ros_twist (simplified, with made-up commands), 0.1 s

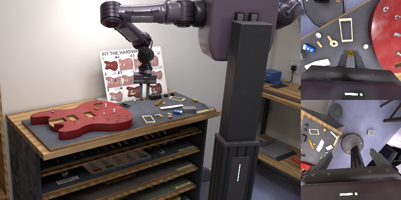R 305 -191 439, 0 1 -100, -51 -86 -1, 110. L 272 338 122, 0 0 -100, 10 99 0, 19. Base. Camera -1466 696 714, 92 -21 -32, -20 -98 5

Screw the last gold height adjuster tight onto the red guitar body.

right_twist: {linear: {x: 0.000, y: 0.000, z: 0.000}, angular: {x: 0.00, y: 0.00, z: 0.00}}
right_gripper: {position: 0.110}
left_twist: {linear: {x: -0.064, y: 0.197, z: -0.004}, angular: {x: 0.03, y: 0.02, z: 1.05}}
left_gripper: {position: 0.000}
cmd_vel: {linear: {x: 0.000, y: 0.000}, angular: {z: 0.00}}
